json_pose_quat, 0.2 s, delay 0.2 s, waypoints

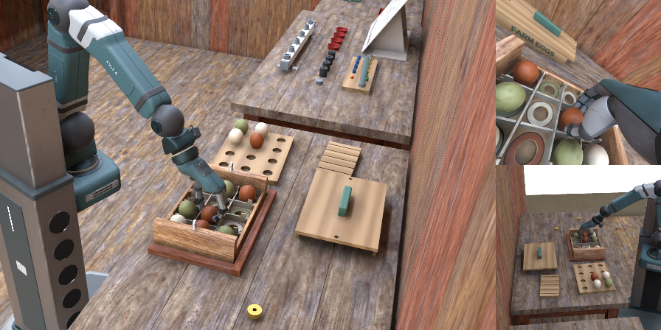R 95 -470 54, 2 -2 -100, 2 -100 2, 35, tips 15 22 124, 21 72 126, 4 71 125. Base. Camera -700 -1158 858, 68 50 -54, 62 -78 6
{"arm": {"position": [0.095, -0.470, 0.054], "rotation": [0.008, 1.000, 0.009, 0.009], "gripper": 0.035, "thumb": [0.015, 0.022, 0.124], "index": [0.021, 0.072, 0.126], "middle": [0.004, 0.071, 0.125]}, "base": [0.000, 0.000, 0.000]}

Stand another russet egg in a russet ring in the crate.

{"arm": {"position": [0.095, -0.470, 0.055], "rotation": [0.008, 1.000, 0.009, 0.008], "gripper": 0.041, "thumb": [0.015, 0.019, 0.124], "index": [0.021, 0.075, 0.126], "middle": [0.004, 0.074, 0.125]}, "base": [0.000, 0.000, -0.001]}
